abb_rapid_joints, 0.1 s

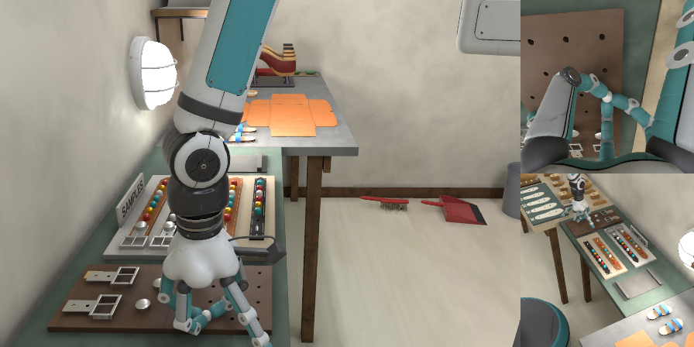R joints -47 72 86 0 21 -10, 423 396 -1, 0 0 -100, 54 84 1, 10, tips 0 -13 132, 111 -36 131, 8 11 132, -8 10 132, -111 -36 131. Torso joints 867. Base. Camera 134 798 437, 41 -82 -40, -90 -44 -1
MoveAbsJ [-47.4,72.4,85.9,0.1,21.2,-9.8], vmax, fine, tool0;
g_MoveTo 9.9;
Set_thumb [0.0,-12.7,132.2];
Set_index [110.9,-36.0,130.9];
Set_middle [7.7,10.7,132.2];
Set_ring [-7.7,10.5,132.3];
Set_little [-110.9,-36.2,131.0];
Set_torso [866.8];
Set_base [0.0,0.0,0.0];

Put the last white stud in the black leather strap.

MoveAbsJ [-47.4,72.5,85.8,0.1,21.2,-9.8], vmax, fine, tool0;
g_MoveTo 0.0;
Set_thumb [0.0,-7.1,128.4];
Set_index [105.0,-34.0,135.9];
Set_middle [4.8,6.8,128.6];
Set_ring [-4.8,6.6,128.6];
Set_little [-104.1,-33.4,137.0];
Set_base [-0.1,-0.2,0.0];
